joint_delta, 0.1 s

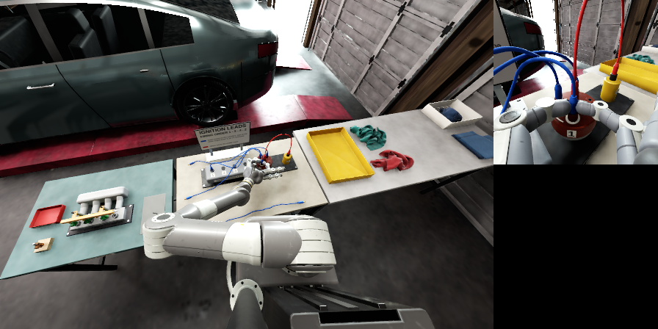R joints -88 90 -40 125 96 -36 129, 547 42 833, 84 -50 -20, -52 -86 -1, 7, tips 0 -20 157, 30 127 155, 0 10 160, -30 125 157. Torso joints 798. Base. Camera 9 155 1653, 54 -2 -84, -3 -100 0

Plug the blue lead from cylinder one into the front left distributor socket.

R501500500500498501502505t500496500i500501499m500503500r500501500 B500500500
